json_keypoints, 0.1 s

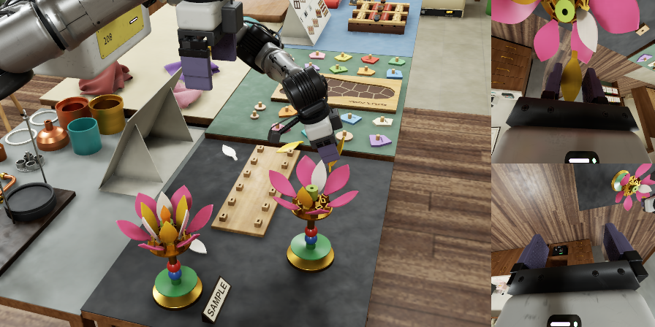R 469 -389 650, 0 0 -100, 0 100 0, 94. L 589 -37 305, 31 16 -94, -28 96 7, 36. Base. Camera 761 -1086 975, -28 78 -55, 95 31 -5
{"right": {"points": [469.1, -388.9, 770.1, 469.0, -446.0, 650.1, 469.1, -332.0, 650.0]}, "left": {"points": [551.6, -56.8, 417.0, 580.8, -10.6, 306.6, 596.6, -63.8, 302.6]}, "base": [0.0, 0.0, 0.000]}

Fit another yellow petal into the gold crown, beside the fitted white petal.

{"right": {"points": [469.0, -388.5, 769.9, 469.0, -445.5, 649.9, 469.1, -331.5, 649.9]}, "left": {"points": [539.8, -70.3, 390.8, 570.6, -32.1, 278.6, 587.9, -78.2, 278.5]}}
